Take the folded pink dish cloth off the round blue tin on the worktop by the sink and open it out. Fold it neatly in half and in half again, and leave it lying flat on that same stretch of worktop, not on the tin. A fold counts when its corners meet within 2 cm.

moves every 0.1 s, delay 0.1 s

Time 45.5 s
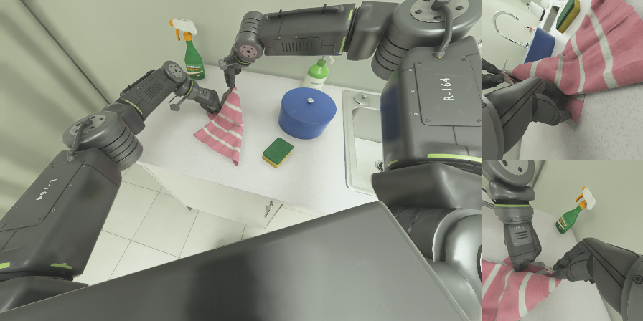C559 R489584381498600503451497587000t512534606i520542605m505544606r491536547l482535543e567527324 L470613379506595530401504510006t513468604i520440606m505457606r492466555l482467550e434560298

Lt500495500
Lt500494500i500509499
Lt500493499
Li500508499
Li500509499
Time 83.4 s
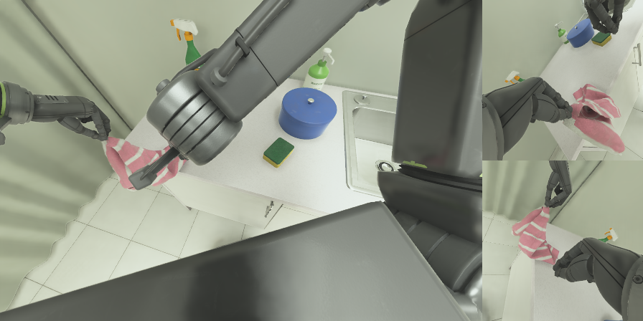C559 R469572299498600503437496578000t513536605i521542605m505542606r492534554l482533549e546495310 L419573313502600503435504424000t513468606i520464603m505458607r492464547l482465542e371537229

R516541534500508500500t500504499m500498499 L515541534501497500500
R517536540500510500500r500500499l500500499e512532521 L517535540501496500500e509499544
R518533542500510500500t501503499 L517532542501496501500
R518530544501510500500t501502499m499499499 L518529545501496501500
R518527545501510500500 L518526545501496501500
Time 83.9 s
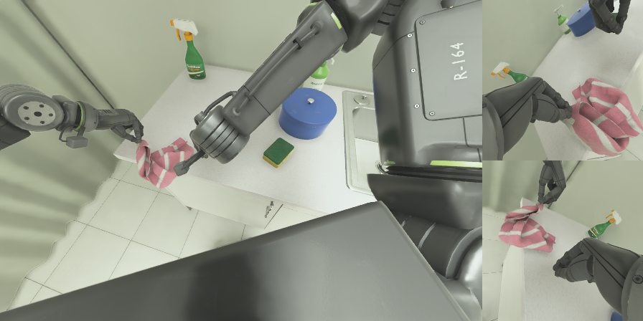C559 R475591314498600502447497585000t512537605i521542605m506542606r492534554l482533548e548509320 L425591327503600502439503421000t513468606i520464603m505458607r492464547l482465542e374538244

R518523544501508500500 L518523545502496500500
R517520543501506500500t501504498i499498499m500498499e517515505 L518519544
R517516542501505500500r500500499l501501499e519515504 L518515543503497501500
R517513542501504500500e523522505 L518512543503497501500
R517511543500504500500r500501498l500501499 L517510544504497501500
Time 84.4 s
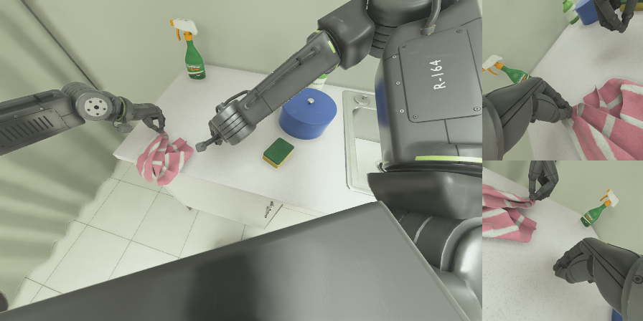C559 R482601333499600503457497590000t512537604i520541605m505543605r492534553l482533548e556517323 L432601346502600503442504419000t513467606i520464603m505458607r492464547l482465542e381541263

R517511543500503501500l500500499e524525504 L517509544504497501500e529507537
R517510543500503501500l500500499e521525503 L517509544504497501500e531508536
R516510543501503500500e518520502 L517508544504497501500
R517509543501503500500e511519502 L517508544
R517510543501503500500e509515501 L517508544504498501500
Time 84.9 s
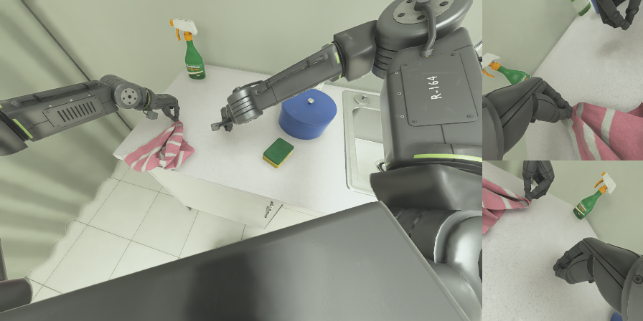C559 R488606351498600503461497592000t512537604i520541605m505543605r492535551l482534546e565527324 L438606365500600507445506416000t513467606i520464603m505458607r492464547l482465542e393545278

R516510543501503500500 L517508544504498501500
R516509543501503500500e504517502 L517509543504497501500
R514508538500503500500i500499500e504518502 L515507540
R512506532500503500500e502516502 L512506533503498501500
R508504519 L508503520
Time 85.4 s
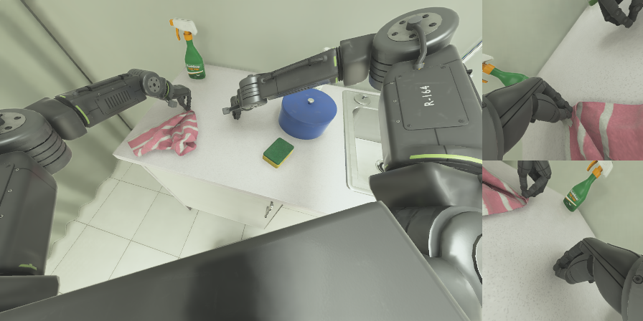C559 R495610370499600503465497594000t512537604i520542605m505543605r492535551l482534546e568533325 L445611384499599511448509415000t513467606i520464603m505458607r492464547l482465542e410552291

L504500508502499500500
R500499501
R499499499501500500500
hold
hold
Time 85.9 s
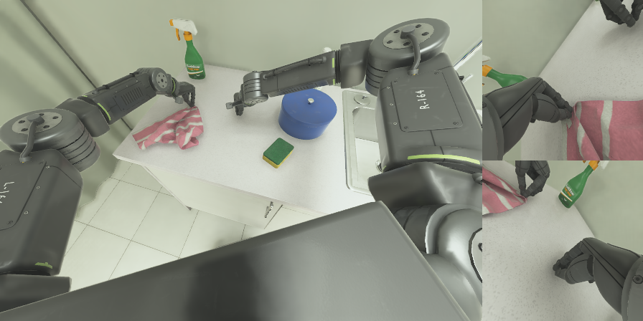C559 R497612376499600503467497594000t513537604i521542605m505543605r492535551l482534546e569536325 L447612389499599513449510415000t513467606i520464603m505458607r492464547l482465542e417555294

hold
hold
R499499498
L499498497
R499499498
L500499497
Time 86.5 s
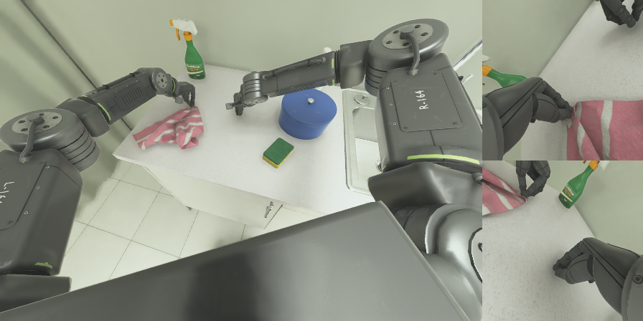C559 R496612376499600503467497594000t513537604i521542605m505543605r492535551l482534546e568536325 L447611389499599513449510415000t513467606i520464603m505458607r492464547l482465542e417555294

hold
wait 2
L500498498t501487495i499501499m499506496l500500501
L500497498t500498498i501493502m500496499r500500502l501502502
Ri499498499 Lt500511499i502481502m500484499r500503505l501501504
Rt501503499 Lt500516499i501477502m500484499r500502507l500501504
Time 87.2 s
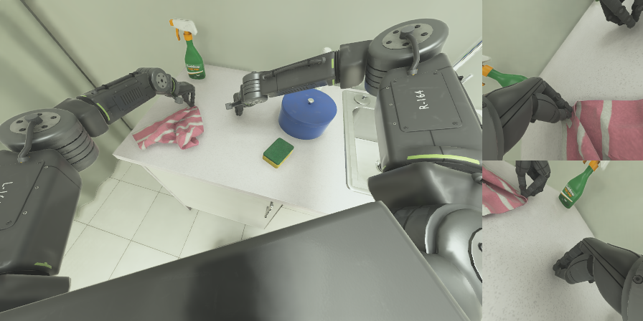C559 R496612375499600503467497594000t513537604i521542605m505543605r492535551l482534546e568536325 L447611389499599513449510415000t512467605i519463604m505457606r492464547l482465543e417554293

Rt500497500i501504501m500504500r500500501l500500501 Lt501516500i501481501m500484500l500501503
Rt500486501i501513501m500513501r500500502 Lt500509500i499488499r500500504l500500502
Rt500480500i500517501m500520501 Lm500496500
Rt500482500i500516500m500516500r500500502l500500501 Ll500500501
Ri499511499r500500502l500500501 Ll500500501
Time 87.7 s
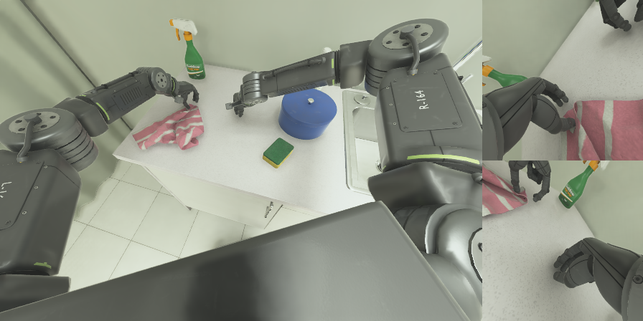C559 R496612375499600503467497594013t513527604i521551606m505553606r492535553l482534547e568536325 L447611389499599513449511415032t513483604i520439605m505438606r492466555l482466548e417554293

Rl500500501 Ll500500501
Rl500500501 Ll500500501
Rr500499501 L500496498
Rt500501501m500499500 L500485498
R498498498l501500501 L498472496
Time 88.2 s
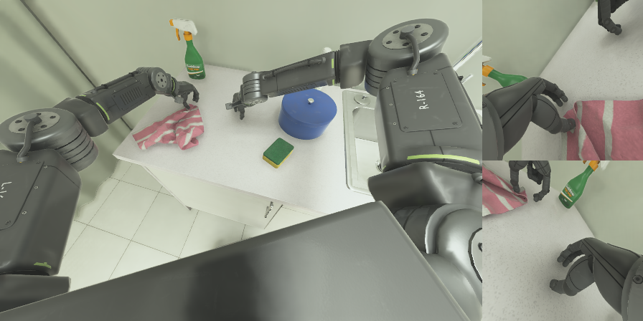C559 R496612375499600503467497594034t513516604i520562605m505562605r492535555l482533549e568536325 L447611389499599513449510415032t513483604i520438605m505438605r492466555l482467549e417554293

R492490497500499500500l501499501 L491466490500504501500l501500501
R483481495499498500500 L482469483499509501500
R476474493498497499500 L473479475497515501500
R471473492498497499500 L467488471497519501500l500501500
R468475493498497499500 L463495468496521501500e475504483
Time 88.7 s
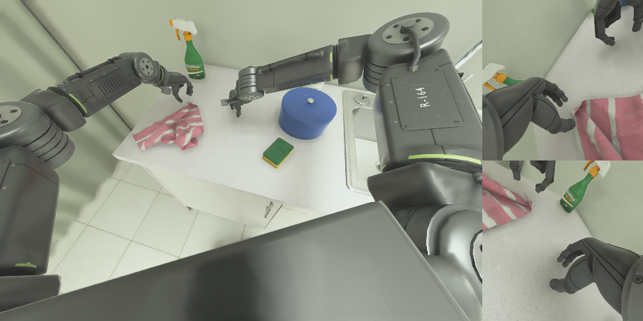C559 R492607374499600502465498594032t513517605i520562605m505561605r492534555l482533550e566534325 L442600385499599512442509419032t513483604i520438605m505438605r492466555l482467550e409549290

R465479495498497500500e471490503 L462498466496522501500e477504484
R463485497e467493503 L462498465496522500500
R461490498500498500500 L462498465496523500500
R460494499 L462499465496523501500
R460497500501498500500 L462499466496523501500
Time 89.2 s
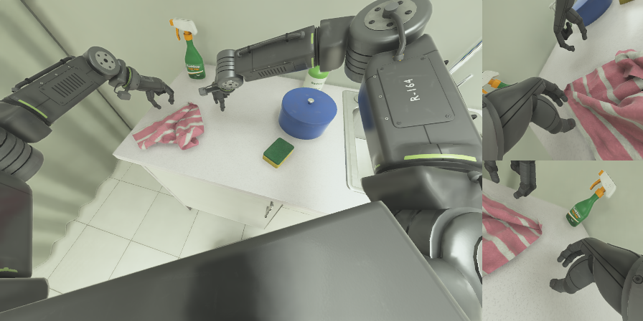C559 R477599373500600500462500592032t513517605i520562605m505561605r492534555l482533550e554529326 L426598371500600507419505441032t513483604i520438605m505438605r492466555l482468550e398550282

R460498501 L462500466496522501500
R461500500 L464501467496522501500
R461502500500499500500e459510497 L468507470496519501500e499498499
R463507500 L473514474497516501500e500500501
R473516500500499501500 L482523483498510501500e504505504
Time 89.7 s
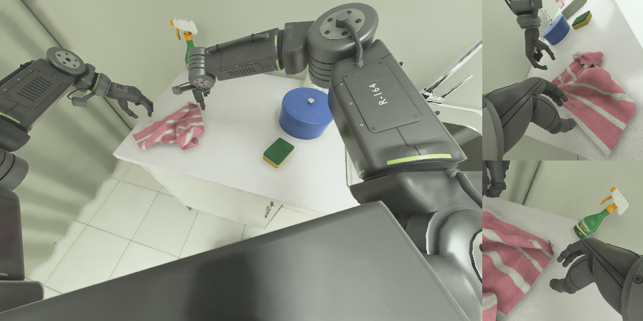C559 R460598373500600500460500592032t513517605i520562605m505561605r492534555l482533550e538532327 L411599357500600502405501470032t513483604i520438605m505438605r492466555l482468550e394551278

R485522500 L491528490e506511506
R496519500i500499500 L498522496499502501500
L502512498
hold
hold
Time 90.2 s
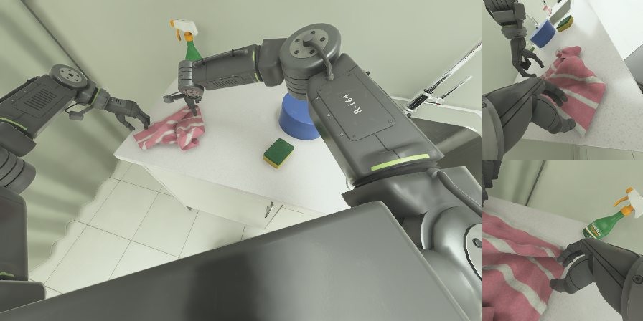C559 R452606373500600499459500591032t513517605i520562605m505561605r492534555l482533550e530538326 L406608353500600500402500479032t513483604i520438605m505438605r492466555l482468550e395554278

hold
hold
hold
R503500500
L503498500
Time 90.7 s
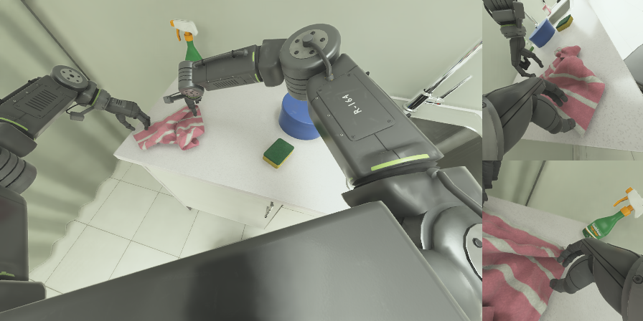C559 R452606374500600500459500591032t513517605i520561605m505561605r492534555l482533550e530538326 L406609353500600500402500479032t513483604i520438605m505438605r492466555l482468550e395554279

R503499499
hold
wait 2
R502502499 L501501498500502500500
R502505499 L501503497500504500500
R502507499501501500500 L501505497500505500500e509500509
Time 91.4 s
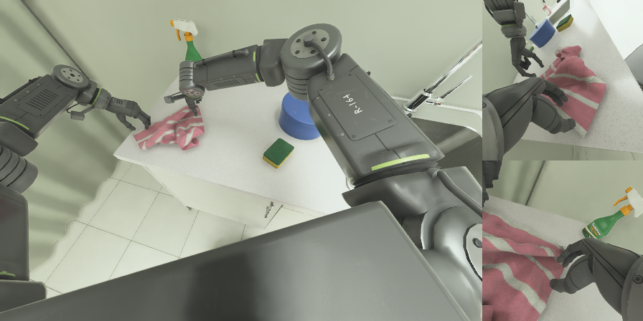C559 R453606374500600500459500591032t513517605i520561605m505561605r492534555l482533550e531538326 L406609354500600500402500479032t513483604i520438605m505438605r492466555l482468550e395554279

R501508498 L502505497500506500500e510496510
R501508498 L501505497500506500500e512492512
R501507498500501500500 L501504497500506500500e513493511
R502507498 L501504496500506500500e515492514
R502507498500501500500 L500504497500506500500e518493514
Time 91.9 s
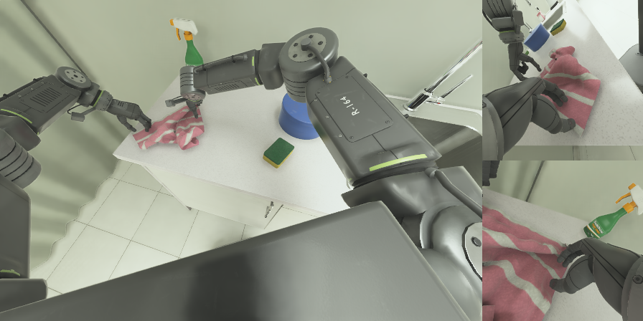C559 R453609373500600500460500592032t513517605i520561605m505561605r492534555l482533550e530540326 L406611353500600500401500487032t513483604i520438605m505438605r492466555l482468550e398552282

R502508498500501500500 L501504496500506500500e517493513
R501508498 L501503496501505500500e513495511
R501506499500501500500 L501502496
R501504498 L501503497
R501503498
